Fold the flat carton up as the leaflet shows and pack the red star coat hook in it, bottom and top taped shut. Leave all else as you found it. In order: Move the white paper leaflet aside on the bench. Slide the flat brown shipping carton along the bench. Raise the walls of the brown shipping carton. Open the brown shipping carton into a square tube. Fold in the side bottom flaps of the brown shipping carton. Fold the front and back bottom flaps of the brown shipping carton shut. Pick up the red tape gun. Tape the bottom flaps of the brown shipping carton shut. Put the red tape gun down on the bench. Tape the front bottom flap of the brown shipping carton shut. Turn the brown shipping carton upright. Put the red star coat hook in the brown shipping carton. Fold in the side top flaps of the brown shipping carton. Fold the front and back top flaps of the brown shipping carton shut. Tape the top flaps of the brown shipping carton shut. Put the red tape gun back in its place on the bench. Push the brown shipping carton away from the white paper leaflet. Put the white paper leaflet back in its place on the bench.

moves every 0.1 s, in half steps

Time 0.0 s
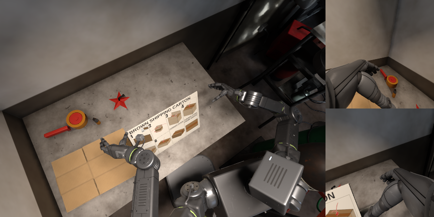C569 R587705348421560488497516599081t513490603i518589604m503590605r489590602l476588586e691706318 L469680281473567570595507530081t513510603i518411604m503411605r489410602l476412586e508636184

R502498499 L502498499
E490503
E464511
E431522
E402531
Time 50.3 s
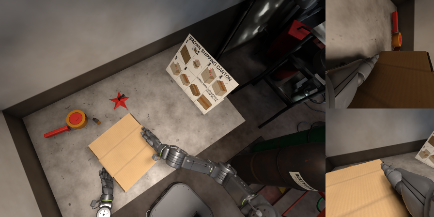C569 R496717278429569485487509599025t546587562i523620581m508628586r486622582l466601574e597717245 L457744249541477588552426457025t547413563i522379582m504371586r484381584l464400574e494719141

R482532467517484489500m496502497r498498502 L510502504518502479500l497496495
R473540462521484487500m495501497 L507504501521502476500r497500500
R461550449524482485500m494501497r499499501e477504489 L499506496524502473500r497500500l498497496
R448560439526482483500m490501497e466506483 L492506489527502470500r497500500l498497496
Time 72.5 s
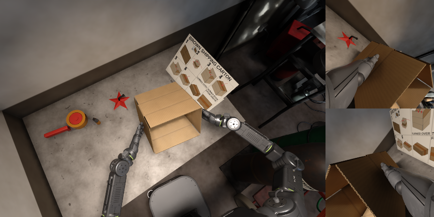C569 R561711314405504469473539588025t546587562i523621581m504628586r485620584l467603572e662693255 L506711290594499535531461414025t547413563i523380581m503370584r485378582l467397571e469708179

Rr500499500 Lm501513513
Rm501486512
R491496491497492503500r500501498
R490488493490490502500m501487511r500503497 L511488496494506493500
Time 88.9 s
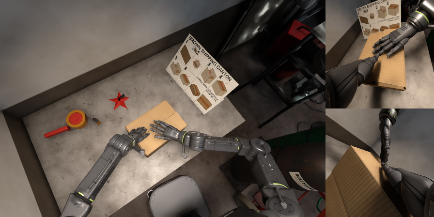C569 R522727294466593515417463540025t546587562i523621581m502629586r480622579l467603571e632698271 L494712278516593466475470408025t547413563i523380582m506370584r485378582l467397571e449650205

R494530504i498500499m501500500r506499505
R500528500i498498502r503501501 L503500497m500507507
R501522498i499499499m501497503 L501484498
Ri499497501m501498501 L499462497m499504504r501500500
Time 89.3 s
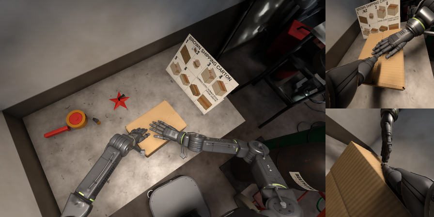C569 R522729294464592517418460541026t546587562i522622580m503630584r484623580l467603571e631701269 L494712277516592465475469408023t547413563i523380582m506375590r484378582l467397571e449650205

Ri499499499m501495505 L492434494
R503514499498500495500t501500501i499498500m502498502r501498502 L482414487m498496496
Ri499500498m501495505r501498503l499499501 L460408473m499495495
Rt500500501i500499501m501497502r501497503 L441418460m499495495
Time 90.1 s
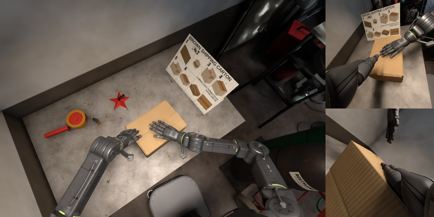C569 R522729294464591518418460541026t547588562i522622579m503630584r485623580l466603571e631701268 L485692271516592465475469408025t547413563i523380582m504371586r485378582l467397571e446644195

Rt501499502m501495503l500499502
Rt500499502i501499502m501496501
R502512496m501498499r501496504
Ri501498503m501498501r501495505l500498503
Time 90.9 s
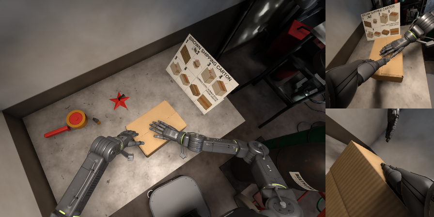C569 R522729294464592517418460541026t547587562i523622580m504629583r485622580l467603572e631701268 L485692271516592464475469408042t564446584i520394595m504388598r487386589l468399575e446644195

Rr501495505l500499500 Lt452575527m500526510r503525515l508512511
Rt502498502m500498504r501495505l500500499 Lt456550513i499512506m500518505l506508507
Rt503498502r501495505 Lt469527500i499507503r501511504
Rr501494507 Lt488511498l502504503
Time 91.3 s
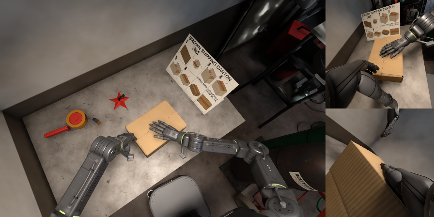C569 R522729294463591517418460541027t547587563i522621580m504630584r485622581l467603571e631701268 L485692271516592464475469408081t517507604i518410604m504410605r489408602l475409584e446644195

Rm499497504l500499501 Lt494505499
Rt501499502
R503514495t499500502m499497504r501495506 B501501499
R503514493m499497505l500499501 B503502497
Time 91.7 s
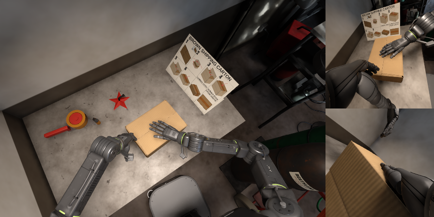C569 R522729294463591517418459541026t547587563i522621581m504630584r485622581l466603572e631701268 L485692271516592464475469408081t513510603i517411604m504411606r489409602l476412586e445644196

R505514489496498494500 B504503496
R505514489m499496505 B505503496
R506514487496496494500m499497504r500495506 B505504495
R506514483 B506504494
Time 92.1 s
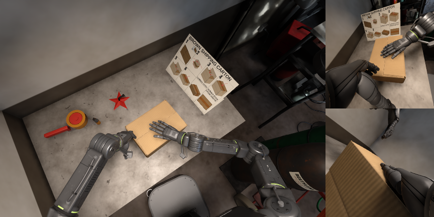C569 R522729294463591517418459541026t547587563i523621581m504630584r485622581l467602572e631701268 L484692274516592464473469409081t513510603i517411604m504411606r489409602l476412586e444644198

R506514481497496492500t499500501i500496504m499496504r500495505 B507505493
R507514479r500494506 B509506492
R507514479497496492500m499496505r500495505l500500501 B509507491
R508514477496496494500t500499501 B510507490
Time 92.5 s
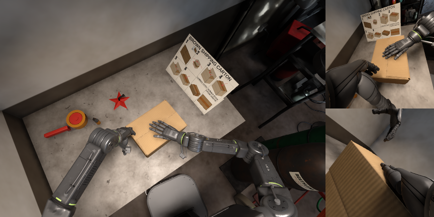C569 R521729294464591518418459541026t547587563i523621581m504630585r485622582l467602572e631701268 L483692277515592464472469409081t513510603i517411604m504411606r489409602l476412586e441644203

R508514475496494494500t499500501r500495506 B510507490
R509514473m499493507l500501500 B511508489
R511514472497494492500m499493507r500495505 B512509489
R510514469497494492500t500500501r501492508l500501499 B513509488
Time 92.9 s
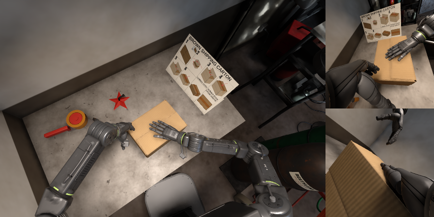C569 R521729294463591518418459541025t547587563i523621581m503629585r485622582l467603573e631702268 L481692283514592463468469410081t513510603i517411604m504411606r489409602l476412586e437644210

R510514469497494492500t500499501i500496504m499495504l500500499 B513509487
R510516467494494493500t499500501i500496504r500495505l500500499 L500500500 B514509487
R512516466495494492500t497500501i500496504r500496504 B514510487
R512516466494494492500t495501501i500496505m499495505e511492504 B514510487
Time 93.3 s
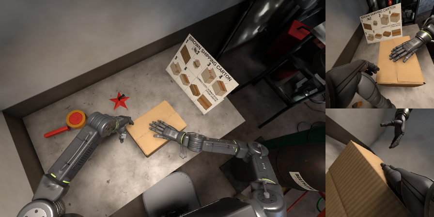C569 R521729295463591518418459541025t547587563i523620581m504629585r485622582l467603572e631702268 L479692290512592463466469411081t513510603i517411604m504411606r489409602l476412586e432644219

R512514466494494492500t499500501r500495504 Le502490501 B514510486
R511514466496494492500m500495505 B515510486
R513514466496492492500t502499501 B515510486
R512514466496492493500i500496505r500496504 B515510486
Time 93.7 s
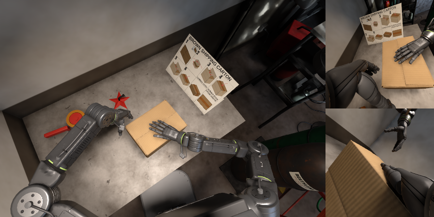C569 R521729295463591518418459540025t547587563i523621581m504629585r486621582l467603572e631701269 L477692298511592462462469413081t513510603i517411604m504411606r489409602l476412586e428642228

R513514464t502499500 B514510486
R512514464494494492500t500499500m499495506 B514511486
R512514464494494492500t501499500i499493507r499497504 B514511486
R511514466496492493500i499493507m499494507 B514510486
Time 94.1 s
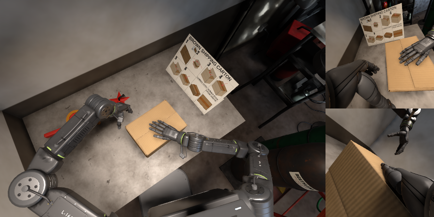C569 R521729294463591518418459541026t546587562i523621581m504629585r485622581l467603572e631701268 L476692305509592462458469415081t513510603i517411604m504411606r489409602l476412586e424642237

R511514466t503499500m499495506 B514509487
R510514467496494493500t503499500i500495504m499495506r500495505 B513509487
R510514467496494493500 B513509488
R509514469495494493500t502499501 B512509488
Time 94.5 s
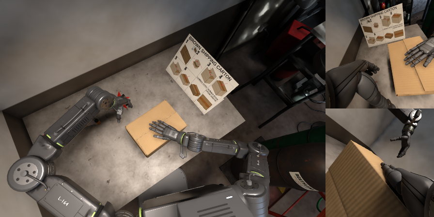C569 R521729295463591518418459541026t547587561i523621580m504630585r485622581l467603572e631700267 L475692312508592461455469416081t513510603i517411604m504411606r489409602l476412586e420642246

R511514470495494493500i499495505r500495506 B512508489
R510514471495494493500m499494507r500494506 B511508489
R509514473t499499502 B510507490
R509514475495496493500m499494506r500495506 B509507491
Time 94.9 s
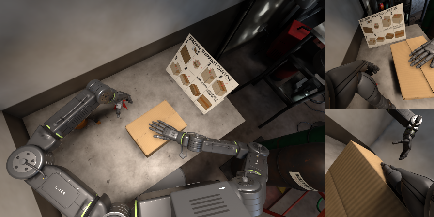C569 R521729294463591518418459541025t547587562i522620581m503630585r485621582l467603572e631700267 L475692318507592461452469418081t513510603i517411604m504411606r489409602l476412586e418642254

R508514477495496493500t499499503m499495505r500495506 B509506492
R508514479495496493500t499499502m500495505 B508505493
R507514481495496493500t499499502i500495505m500494506r500496505 B507505493
R507514483t499499502i500495506m500494507 B506504494
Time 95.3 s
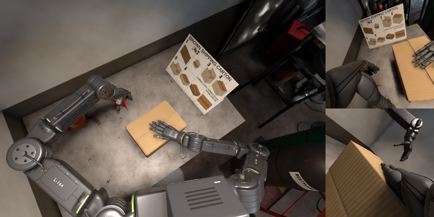C569 R521729294463591518418459541025t546587562i522620581m503629585r485622582l467603572e631699266 L474692322506592461451469419081t513510603i517411604m504411606r489409602l476412586e416642259

R504514485 B505504495
R504514488495498493500t500499502i501495506m500493507r500495505 B503503497
R503514490t499499502i501496505 B502502497
R503514492 B502501498
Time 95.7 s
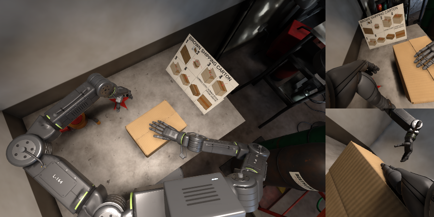C569 R521729294463591518419459541026t546587563i522621581m503629585r484622582l467603572e631699265 L474692324505592461450469419081t513510603i517411604m504411606r489409602l476412586e415642262

R503514494497498492500r501496504
Rt500499501r501495505
Rt501499501i501496504m501493507
hold
Rt502499501i502496504
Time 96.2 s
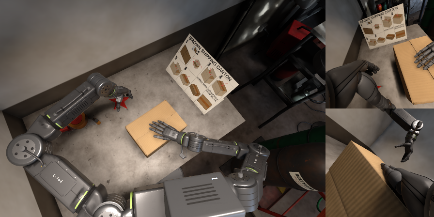C569 R521729294463591518418459540026t547587563i522621581m503629585r485622582l467603572e631699266 L474692324505592461450469419081t513510603i517411604m504411606r489409602l476412586e415642263

Ri502495505m501493508r501495505
Rt501499501
Rt499500501m501493508r501495505
hold
Rt498500501r501495506
Rt499500501m501493507r502494506
Rr502495506
hold
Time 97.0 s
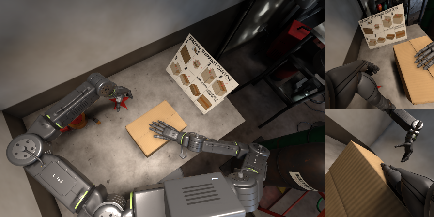C569 R521729294463591518418459541025t547587563i522621581m503629585r485622582l467603572e631699266 L474692324505592461450469419081t513510603i517411604m504411606r489409602l476412586e415642263

R500500498500500500500m501492508
Rt500499501
Ri501496505m501493507r501496504
R500504498i500497504r500496504
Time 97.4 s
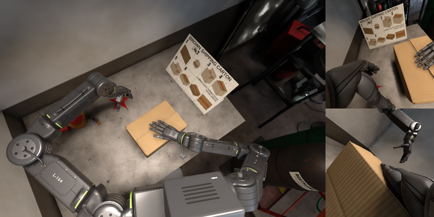C569 R521728295461590519419457540024t546587563i523619583m504626588r486619585l467603572e631699265 L474692324505592461450469419081t513510603i517411604m504411606r489409602l476412586e415642263

Rr500497502
Rt500501499m500496504
Ri500499501
Ri499500500m500497503
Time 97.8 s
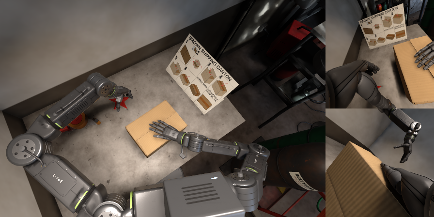C569 R521728295462590519419457540023t547587563i523619583m504626588r486619584l467603572e631699265 L474692324505592461450469419081t513510603i517411604m504411606r489409602l476412586e415642263

Rm500498502
Rt501500500r500498502
Ri500498502m500498502r500498501
Rm500499502r500499501
Rm500499501
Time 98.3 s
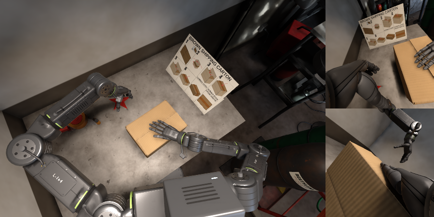C569 R521728295462591519419458540024t548587562i523620582m504628587r486620583l467603572e631699265 L474692324505592461450469419081t513510603i517411604m504411606r489409602l476412586e415642263

Ri499498502
Rt499500500m499498502r499499502
Rm499499501
Rr499500501
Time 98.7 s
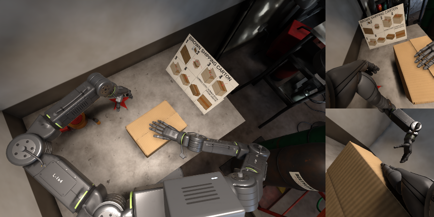C569 R521728295462591519419458540024t547587562i522619582m504628588r485620584l467603572e631699265 L474692324505592461450469419081t513510603i517411604m504411606r489409602l476412586e415642263

Ri500499501m500499500r500501499
Rm500499500
Ri500499501m500499499 L496502497t499493501i500505501m499502499r500503500l500501501
R502512500497500493500i500499501m500500499r500501499 L465518491501498494500t499490501i500511501m499508499r500509500l500506503
R504520503497502492500m499500499 L427538486502494488500t500490501i500513501m500511500r500513500l501509504
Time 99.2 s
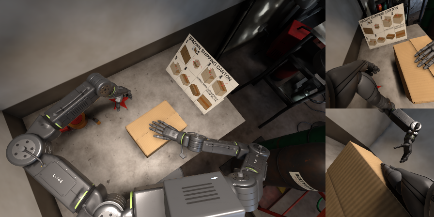C569 R521728295462591519419458540025t547587562i523620582m504628587r485621582l467603572e631699265 L473693324506592461450469419078t513505604i517416605m503413605r489413602l476414587e414643262

R504522503497502492500t499500500i499499501m499499499 L396554479503490482500t500492500i500505500m500511500r500511500
Rm499499499r500501499 L382560477505490482500t500495500i500504500m500506500l500505503
Rm499498500l500501500 L380562477507490483500t500496501m500501500
Rt501499502m499499499 L382562477508490485500t500499500m500502500l500503501
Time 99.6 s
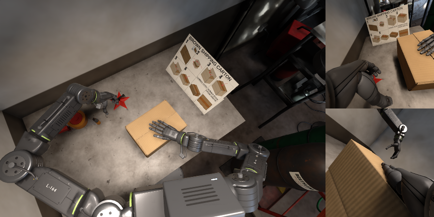C569 R521729295463591519418459541026t546588561i523622579m504631584r485624580l466603571e631699265 L458701321516592463451475416062t513498604i517423605m503423605r489423602l477421590e407650249

Rt500499503m499499498r500499501 L382562477508488489500l500501501e475524436
Rt501499503m498497501l500499500 L382562475509486491500m500502500e480518443
Rm499498502r500498502l500499501 L384562475509486495500
Rt500498503m499498503 L384564475510484497500
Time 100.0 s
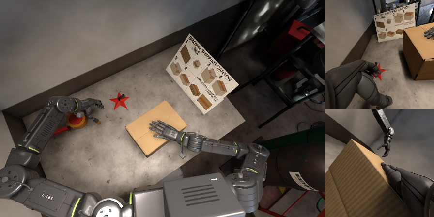C569 R521730295464591519418459541026t547588561i523623578m503630581r485624579l466604571e630699266 L436713317526592470456483412059t513497604i517425605m503425605r489424602l476423591e403654239

Ri499496505m500498503r500496504 L384562475512482502500
Rm500498504r500496504l500499501 L384562475513480506500
Ri499495506r500496504l500499500 L384560475513480510500
Ri499494507m500497504l500499501 L386560476512478514500
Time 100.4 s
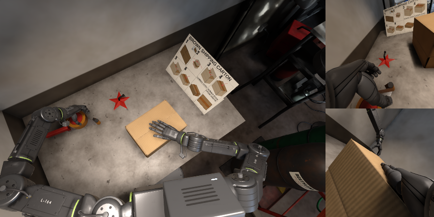C569 R521729295463591519418459540027t546587562i523622579m503631582r485623580l467603572e631699266 L416724313527594479466489407060t513497604i517425605m503425605r489424602l476423591e402657232

Rt500499503m500497504r500497503l500500499 L388560476514476516500
Ri499494507m500497504l500500499 L389562474514472518500
Rm500497504l499500499 L387560474513470522500
Rt501498503i499494507m500497505l499500499 L389560474513470524500
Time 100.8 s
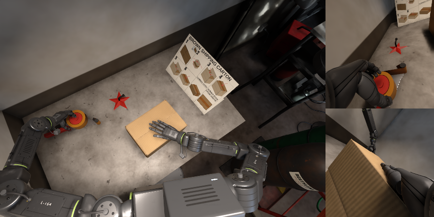C569 R521729295463591519419459540026t547587563i523622580m503630583r485622580l467603572e631699265 L397734309521597490481494402060t513497604i517425605m503425605r489424602l476423591e401659228

Rm500498503l499500498 L388560476512468526500
Rt500498502i499493507m500496505r499498503l500500498 L392560477513468524500e502516502
Rt501498502m500494506l500501497 L422544483509476520500
Rt501498502m500493507r500497504l500502496 L457524492
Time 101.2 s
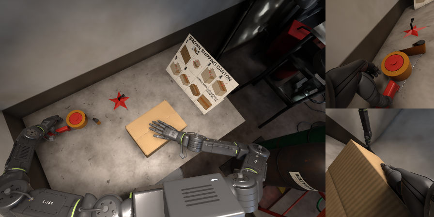C569 R521729295463591519419458540026t546587563i523621581m503630585r485622581l466603572e631699265 L379744305509600499499499400060t513497604i517425605m503425605r489424602l476423591e401662227

Rt500499502m500496504r500495506l499502495 L488508498501494506500
Rt502499502m500493507r500495506l499503494 L500500500
Rm500496503l500501498
Rt501499501m500493506
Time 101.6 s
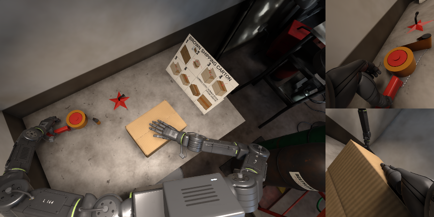C569 R521729295462591519419458540026t547587563i523620581m503629586r485622582l466604570e631699265 L377745305506600500502500400060t513497604i517425605m503425605r489424602l476423591e401662227

Rt501498502m500496502 L502514500t500493500i500505500m500505500r500506500l500507501
Rt501499501m501493506l500501499 L502546502500498500500t500487500i500510500m500511500r500511500l500513501
Rm501496501l500501499 L502572502i500512500m500512500r500513500
L502582502t500495500i500502500m500501500r500505500l500503500
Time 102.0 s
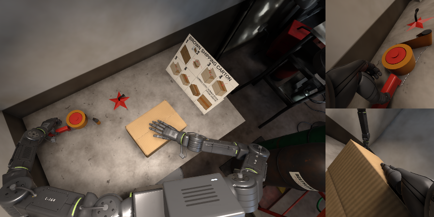C569 R521729295463591519419458540025t547587563i523621581m504629584r485622582l467604571e631699265 L377751305507600500502500400041t513487604i517433605m503434605r489433602l476434592e402665230

Ri498494506r500496504l500501499 L502574500t501487498i500506499m500502499r500504500l500502500
Rt500499502 L502556498t500499500i500503500m500503500e518552515
Rm500497504 L502536498t500494499i500506499m500504499
Ri498494507r500495505 Lt501485496i500509498m500505499r500504500l500503500
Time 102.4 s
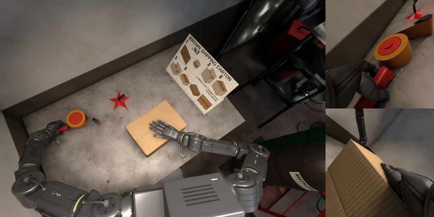C569 R521729295463591519419458540025t547587562i523621581m504629583r485622581l467604570e631699265 L377761306507600500502500400032t513481604i517438605m503436605r489437602l476436592e406674233

Rt501498502 Lt502476493i500514497m500508499r500501500l501500500
Rm500496505r500495506 L500500500t499506501i500497501m500500501
Lt499513503
Ri499493507 Lt498519504i501492502r500499500l500499500
